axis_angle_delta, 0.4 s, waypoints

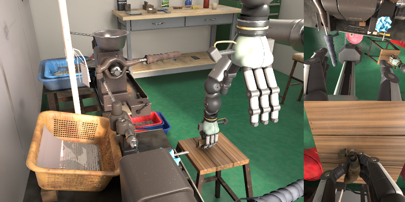R 253 -583 580, 1 -8 -100, -8 99 -8, 1, tips 0 -14 144, 23 -3 145, 0 5 148, -23 1 145. L 481 -64 1081, 0 0 -100, 0 -100 0, 126, tips 0 76 145, 23 -74 147, 0 -74 147, -23 -74 147. Camera 832 394 1342, -27 -86 -43, -95 31 -2

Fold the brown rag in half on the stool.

right position: 0.0 0.2 -0.1; rotation: 0.99 0.11 -0.05 4.4; gripper: 0.0; thumb: 0.0 0.6 -0.2; index: 0.0 -0.1 0.0; middle: 0.0 -0.6 -0.2; ring: 0.0 -0.1 -0.1
